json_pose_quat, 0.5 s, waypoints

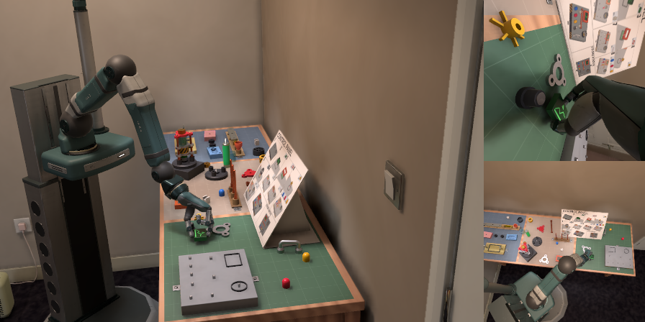R 623 14 26, 38 -44 -82, 76 65 0, 22, tips 15 20 124, 15 71 125, 6 44 66. Base. Camera 1684 -1085 867, -58 73 -36, 79 61 -4
{"arm": {"position": [0.623, 0.014, 0.026], "rotation": [0.275, 0.400, 0.865, -0.126], "gripper": 0.022, "thumb": [0.015, 0.020, 0.124], "index": [0.015, 0.071, 0.125], "middle": [0.006, 0.044, 0.066]}, "base": [0.000, 0.000, 0.000]}

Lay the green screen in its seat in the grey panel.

{"arm": {"position": [0.618, 0.072, 0.108], "rotation": [0.279, 0.358, 0.884, -0.111], "gripper": 0.007, "thumb": [0.015, 0.026, 0.123], "index": [0.016, 0.065, 0.124], "middle": [0.006, 0.045, 0.064]}}
